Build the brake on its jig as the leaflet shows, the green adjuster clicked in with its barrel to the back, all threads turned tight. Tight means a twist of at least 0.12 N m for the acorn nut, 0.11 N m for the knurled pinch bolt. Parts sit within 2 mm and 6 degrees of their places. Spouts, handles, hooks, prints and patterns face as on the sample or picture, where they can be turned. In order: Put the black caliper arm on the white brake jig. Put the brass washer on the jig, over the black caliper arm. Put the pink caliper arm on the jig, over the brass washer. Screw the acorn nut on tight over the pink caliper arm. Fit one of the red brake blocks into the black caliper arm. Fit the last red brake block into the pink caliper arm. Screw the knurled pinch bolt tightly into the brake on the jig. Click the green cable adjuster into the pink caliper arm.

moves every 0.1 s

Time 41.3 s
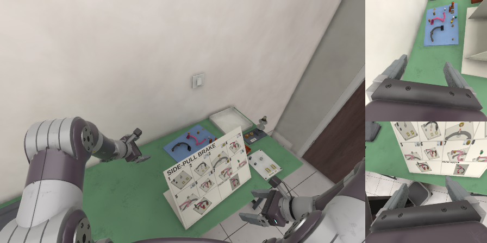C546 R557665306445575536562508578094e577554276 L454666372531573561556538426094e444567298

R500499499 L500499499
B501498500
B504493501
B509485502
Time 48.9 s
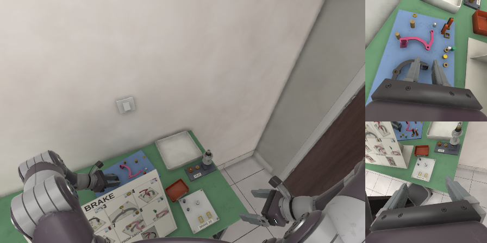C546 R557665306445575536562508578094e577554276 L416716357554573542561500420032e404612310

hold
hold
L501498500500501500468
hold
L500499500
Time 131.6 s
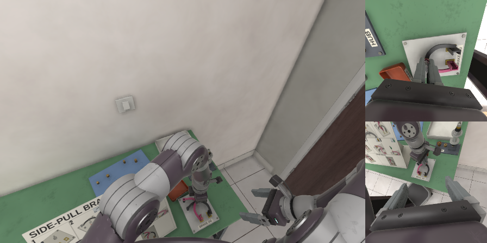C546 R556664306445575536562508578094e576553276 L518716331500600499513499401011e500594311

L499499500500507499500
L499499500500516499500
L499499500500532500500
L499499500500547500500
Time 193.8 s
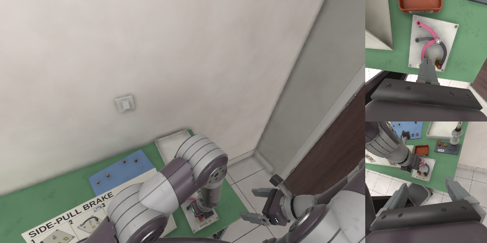C546 R556663306445575536562508578094e577552277 L519707316494599512591500542000e509583299

hold
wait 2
L499501499
L499502499
L499502499
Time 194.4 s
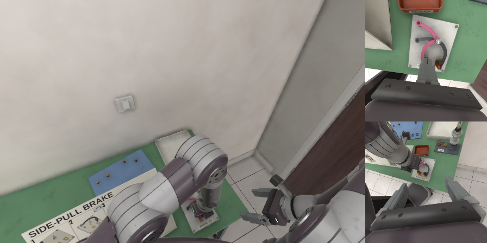C546 R556663306445575536562508578094e577552277 L519708316494599512591500542000e509583299

L499502499
L499503499
L499505499
L499507499
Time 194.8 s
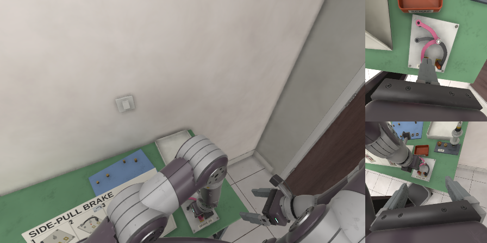C546 R557663306445575536562508578094e578552277 L519708316494599513591500542000e509584299

L499509499
L499511499
L499513499
L499514499
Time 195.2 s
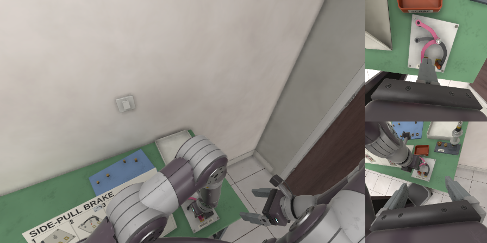C545 R557663307445575536562508578094e578552278 L519708317495599513591499542000e510584300

L500500500500500500500
L499500500
hold
L498500499500500501500
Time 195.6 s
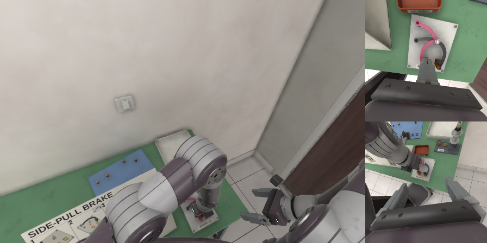C546 R557663306445575536562508578094e577552277 L519708316495599513591499542000e509583299

hold
hold
L499499496
L499499494
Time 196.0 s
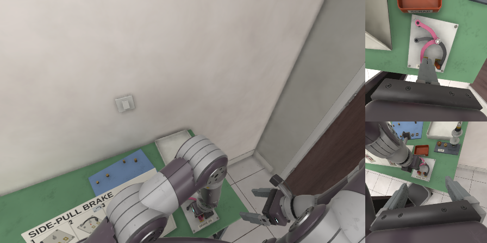C546 R556663306445575536562508578094e577552277 L519708316494599513591500542000e509584299

L499500495
L499502496
L499504497
L499506498
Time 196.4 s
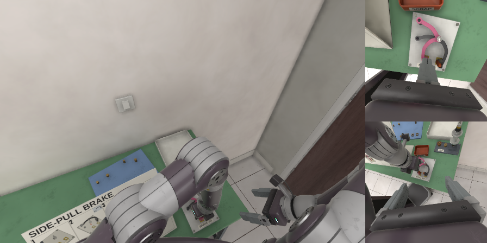C546 R556663306445575536562508578094e578552277 L519708315494599513591500542000e510584298

L499507499499500501500
L499509499
L499511499
L498513499
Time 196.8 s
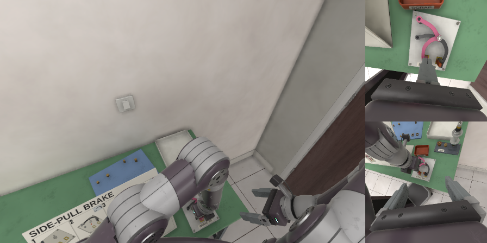C545 R557663307445575536562508578094e578552278 L520709315495599512591500542000e510584299

hold
L497514502
hold
hold
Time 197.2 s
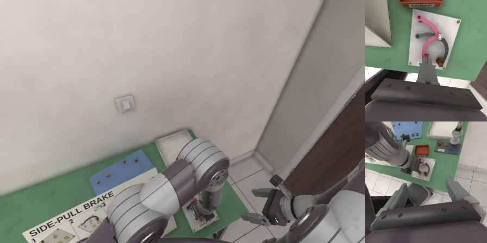C545 R557663307445575536562508578094e578552278 L520709315495599512591499542000e510584299

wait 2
L497514503
hold
L497515503
L497515504
L497516504
hold
L497517505
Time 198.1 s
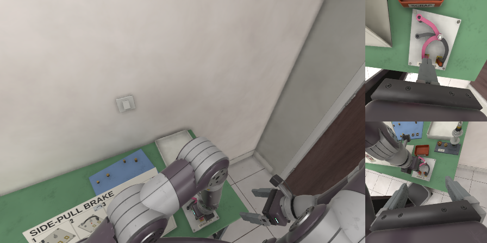C545 R557663307445575536562508578094e578552279 L520709315495599512591499542000e510585300

hold
hold
hold
L498516506
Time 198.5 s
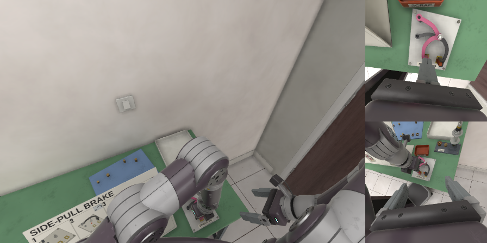C545 R557663307445575536562508578094e578552279 L520709315496599512591499542000e510585300

L499515506
L499514506
L500514507
hold
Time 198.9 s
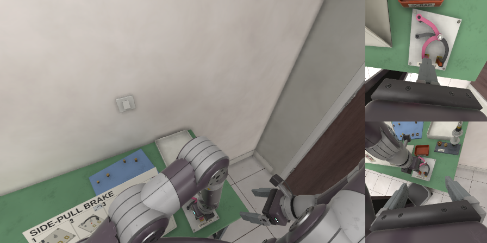C545 R557663307445575536562508578094e578552279 L520709315495599511591500542000e511585300

hold
L499514505502500501500
L498514503
L498513502
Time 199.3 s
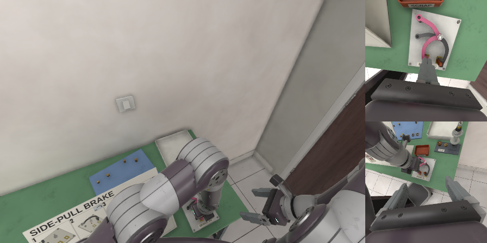C545 R557663307445575536562508578094e578552279 L520709315496599513591499542000e510585300

L499513502
hold
hold
L497513503500499501500
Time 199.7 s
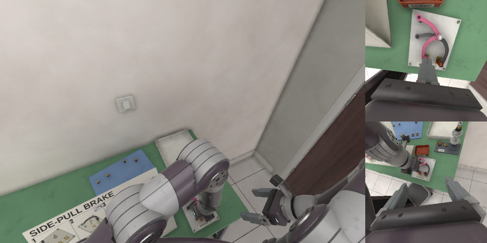C545 R557663307445575536562508578094e578552278 L520709315495599513591499542000e510585299

L495513504499499501500
L494513504
hold
hold
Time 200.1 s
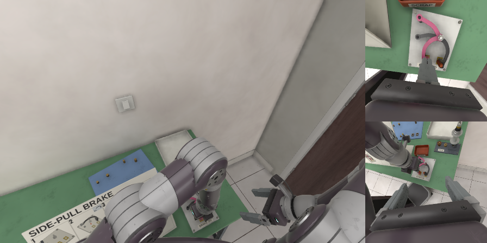C545 R556663307445575536562508578094e577552278 L519710315496599512591499542000e509585300

hold
hold
hold
L495510502
hold
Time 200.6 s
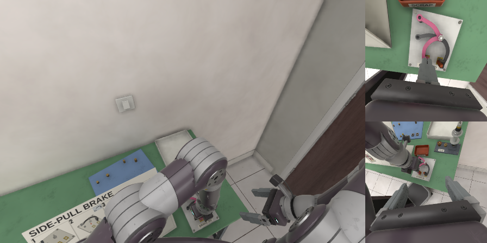C545 R556663307445575536562508578094e577552278 L519710315496599512591499542000e509586300

L496511502
L496512502
L496513502
L496513502
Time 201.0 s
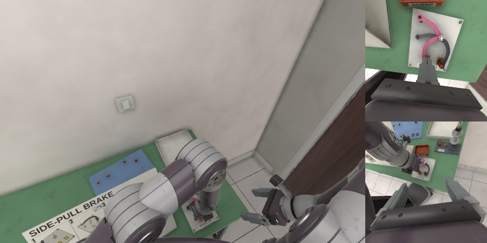C545 R556663307445575536562508578094e577552278 L519711315496599512591499542000e509586300

L496513502
L496513502
L496513502
L496513501
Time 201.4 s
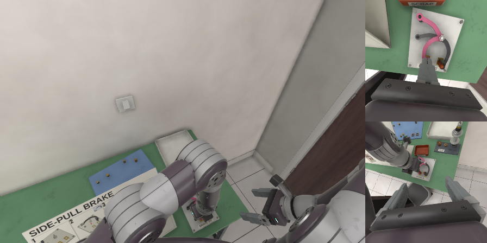C545 R556663307445575536562508578094e578552278 L519712315496599512591498542000e510587300

L496513501
L496514501
hold
hold
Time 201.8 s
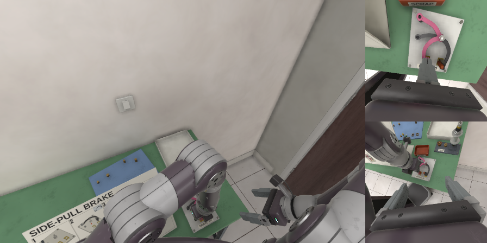C545 R557663307445575536562508578094e578552278 L519712315496599512591498542000e510587300

hold
L496515501
hold
L496516501
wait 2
L496510500
L497502500
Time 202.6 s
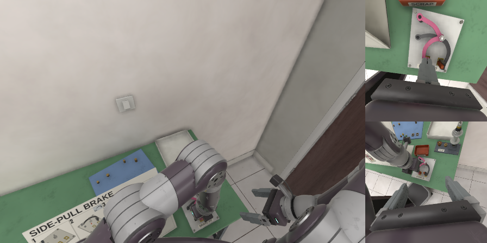C545 R557663307445575536562508578094e578552278 L519712315496599512591498542000e510587299

L497490499
L498478499
L497474504501502500500
L494481510501504498508
